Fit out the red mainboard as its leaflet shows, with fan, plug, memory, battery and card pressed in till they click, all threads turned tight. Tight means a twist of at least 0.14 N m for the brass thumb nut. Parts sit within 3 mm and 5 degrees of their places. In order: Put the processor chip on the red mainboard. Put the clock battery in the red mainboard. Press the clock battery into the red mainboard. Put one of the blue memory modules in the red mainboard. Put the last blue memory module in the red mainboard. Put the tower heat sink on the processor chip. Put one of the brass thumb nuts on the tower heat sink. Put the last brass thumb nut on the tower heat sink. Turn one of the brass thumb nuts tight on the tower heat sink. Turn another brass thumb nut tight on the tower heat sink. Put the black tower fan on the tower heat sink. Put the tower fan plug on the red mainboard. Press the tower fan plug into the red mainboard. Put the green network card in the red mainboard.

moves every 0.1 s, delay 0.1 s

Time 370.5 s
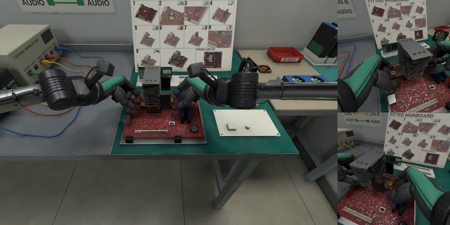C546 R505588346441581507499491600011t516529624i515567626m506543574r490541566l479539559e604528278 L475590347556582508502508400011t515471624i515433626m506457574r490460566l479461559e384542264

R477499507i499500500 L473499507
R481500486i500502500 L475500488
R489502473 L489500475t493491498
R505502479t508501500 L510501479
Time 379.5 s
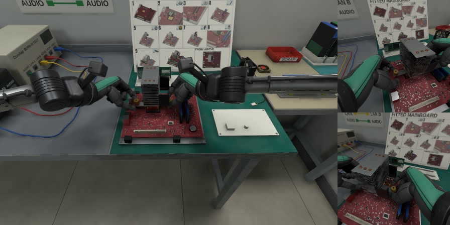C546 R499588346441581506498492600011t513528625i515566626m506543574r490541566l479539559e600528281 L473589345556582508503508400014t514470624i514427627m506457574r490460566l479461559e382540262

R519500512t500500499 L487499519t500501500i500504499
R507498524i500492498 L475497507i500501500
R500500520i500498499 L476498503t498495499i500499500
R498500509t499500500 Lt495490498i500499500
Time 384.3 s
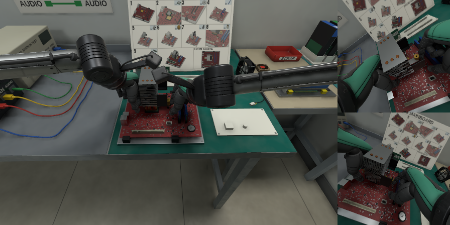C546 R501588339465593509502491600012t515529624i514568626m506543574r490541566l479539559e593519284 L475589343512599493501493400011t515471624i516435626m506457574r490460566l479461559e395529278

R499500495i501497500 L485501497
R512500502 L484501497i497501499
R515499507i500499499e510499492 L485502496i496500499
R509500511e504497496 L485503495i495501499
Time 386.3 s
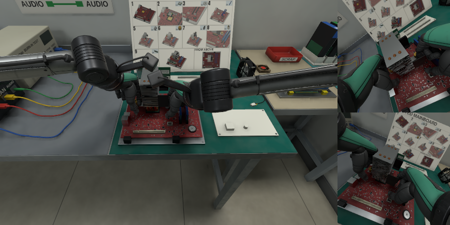C546 R498588337464593508499491600009t515529624i516563626m506543574r490541566l479539559e593520285 L474588342513599493499493400010t515470625i519434626m506456574r490460566l479461560e394529277

R509500501i499502500 L485504497i494499500
R512500506 L492503497
R515500510e508496493 L499501496
R511500513e501497498 L501500494i500500499
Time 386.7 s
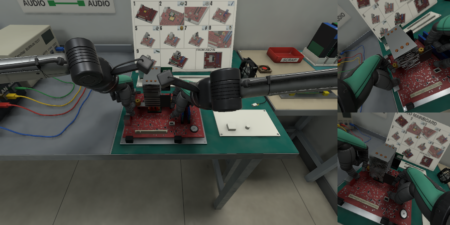C546 R503589338464593508499491600010t515529624i515564625m506543574r490541566l479539559e597520282 L471589340513599493502493400010t518470625i515434626m506456575r490460566l479461560e393529274

R504499514 L502500493t497502500
R500500509 L504500496
L508499499
L514500502e510496509
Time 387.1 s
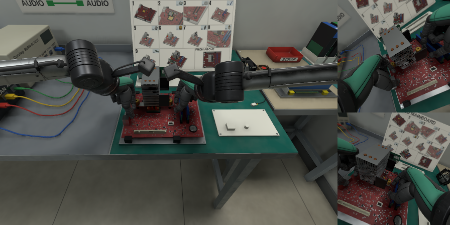C546 R505588343464593508498491600010t515529624i515565625m506543574r490541566l479539559e597519282 L473589338512599493502493400011t515471625i515435625m506456575r490460566l479461560e392529274

L516500507t501500500
L510499513i500500501
L503500515
L500500510
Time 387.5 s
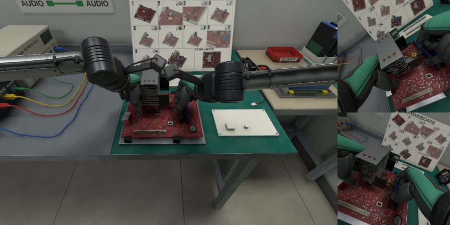C546 R505588343464593508499491600010t515529624i515565625m506543574r490541566l479539559e597519282 L477589342512599493502492400011t515472625i515436625m506456575r490460566l479461560e397529279

hold
Li500498500
L500500500
R499500500 L499500500i499498500
R495499500 L496500501i499498500
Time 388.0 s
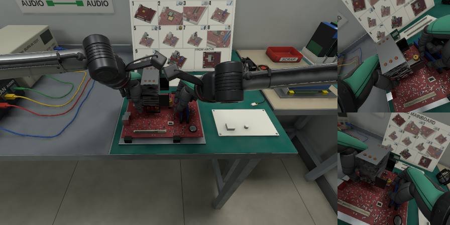C546 R505588343464593508499491600010t515529624i515565625m506543574r490541566l479539559e597519282 L477589344512599493502493400010t515472625i516436625m506456575r490460566l479461560e398529279

R491499500 L492500501i499498500
R489500498 L490500499
R488499495 L487500497
R486499493 L486500497i498498501
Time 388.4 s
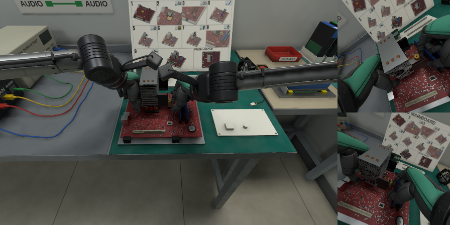C546 R502588342464593508500491600011t515529624i515566626m506543574r490541566l479539559e593519284 L474589343513599493501493400011t515472625i516435625m506456575r490460566l479461560e395529277

R485500492 L485500497i498498500
R484500491 L485501497
R484500491i501495499 L484501496i498501500
R484500491 L485501496i496503499
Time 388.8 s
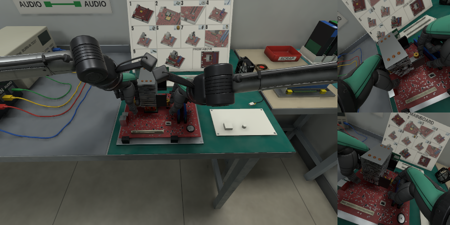C546 R501588341465593509502491600013t515529624i514571626m506543574r490541566l479539559e592519284 L473589342513599493499493400013t515471625i518430626m506456575r490460566l479461560e392529276

R484500491i502490498 L485502496i495506499
R484500492i502488498 Li495510498
Ri503485498 L485502498i495512498
Ri503483497 Li495514497
Ri503481497 Li495516496
Ri504480496 Li496518496
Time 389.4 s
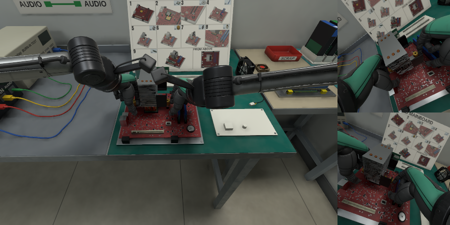C546 R501588340465593510503491600014t515529624i514573626m506543574r490541566l479539559e592519284 L473589341513599493498493400016t515472625i517426627m506456575r490460566l479461560e391529275

R483500491i504479495 L484502496i497519495
R483500489i504478495 L483502493i498520495
R484500487i504476494 L484502491i498521495
R485500486i505475494e499497500 L485502490i499523494
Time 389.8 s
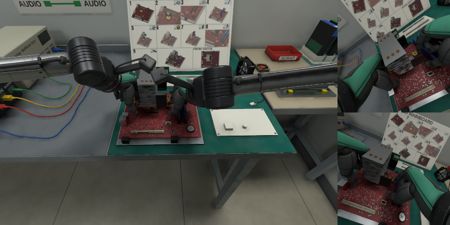C546 R501588339465593510503491600014t515529624i514573627m506543574r490541566l479539559e592519283 L473588340513599493498493400015t515472625i517427627m506456575r490460566l479461560e391529274

R489500487i505473493 L490501493i499516495
R502500497i501494498 L504499497i498495501e506496505
R514501504i499501500 L515500503t498500500i498488504e511496510
R519500508i499504501 L519499507i498489503e515497513
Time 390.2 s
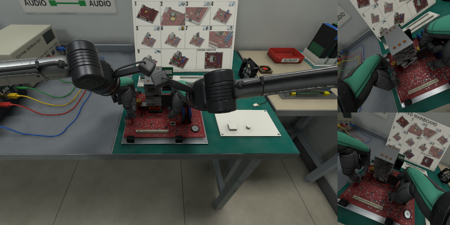C546 R501589337465593508499491600005t515529624i517555623m506543574r490541566l479539559e596519283 L473590338513599493501493400005t517471625i517447622m506456575r490460566l479461560e394529275

R512499512i498507502 L512500512
R503499515i499508502 L503499515
R498500510i499506501 L498500510
L499500504
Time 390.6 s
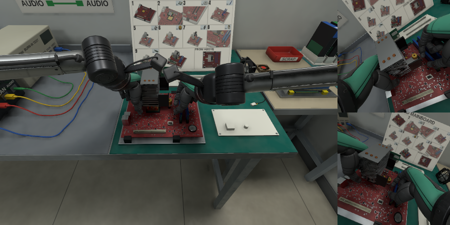C546 R505588342464593508499491600008t515529624i516561625m506543574r490541566l479539559e597519282 L477589343512599493502492400010t515471625i515437625m506456575r490460566l479461560e398528279

R501499500
Li500498501
hold
hold
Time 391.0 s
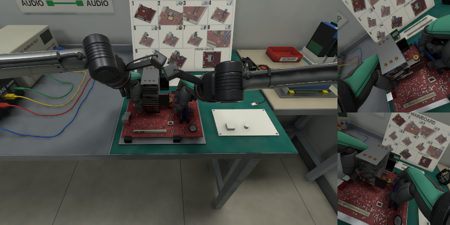C546 R505588343464593508499491600010t515529624i516564625m506543574r490541566l479539559e597519282 L477589344512599493502493400010t515471625i515436625m506456575r490460566l479461560e398529279

R495500500 L496500500
R491500500 L492500500
R489499498 L490500499
R488499495i500501501 L488500498
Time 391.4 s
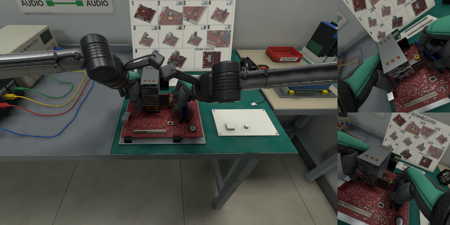C546 R503588343464593508499491600009t515529624i515564625m506543574r490541566l479539559e595520283 L476589344513599493502493400010t515471625i516436626m506456575r490460566l479461560e397529279

R486499493 L486500497i498499500
R484499492 L485501496
R484500491e492497504 L485501496
R484500490 L485502496i496502499
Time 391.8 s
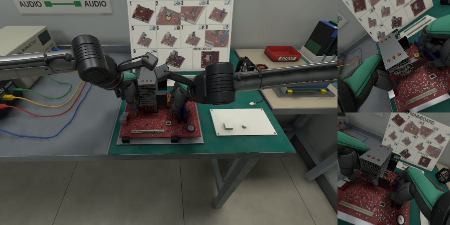C546 R501588342465593509501491600011t515529624i514568626m506543574r490541566l479539559e593520284 L473589342513599493500493400012t515471625i517433626m506456575r490460566l479461560e393529276

R484500490i501494499 L486502496
R484500491i502491499 L486502496i495506498
Ri502488498 Li495509497
Ri503486497 Li495511497
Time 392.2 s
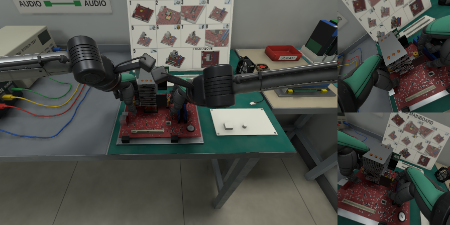C546 R501588340465593509503491600014t515529624i514573627m506543574r490541566l479539559e592518284 L473588341513599493499493400014t515471625i518427627m506456575r490460566l479461560e391529275

Ri503484497 Li495513497
Ri503483496 Li496515496
Ri503482496 Li496516496
R484500491i504480496 L484502496i496517496
R484500489i504479495 L484502494i497518495
R484499488i504480495 L484502492i498520495
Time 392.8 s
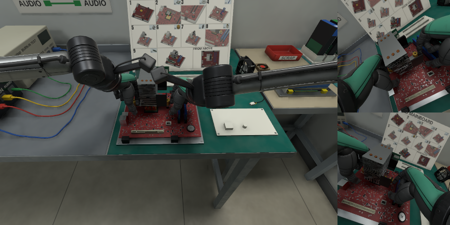C546 R501588339465593509503491600013t515529624i514571626m506543574r490541566l479539559e592518283 L473588340513599493498494400015t515471625i516427627m506456575r490460566l479461560e391529275

R495499494i499502500 L484502492i498522494
R503499496i498510503 L488502493i498524494
R508499499i498510503 L506499497i498499501
R516500505i498508502 L515500502i498490503e511497510
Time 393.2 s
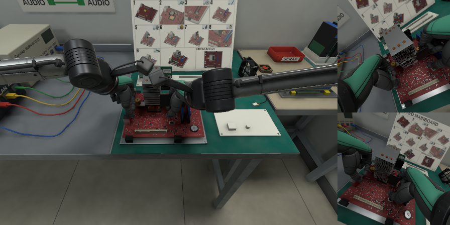C546 R500588337464593508499491600007t515529624i516559624m506543574r490541566l479539559e595519284 L472589338513599493501493400003t517470624i517447622m506456575r490460566l479461560e393529274

R518501510i499503501 L517500507t499501500i498489503e514495512
R511500513 L510500513i499493502
R502499515 L502500515
R494499510 L495499511i500498500
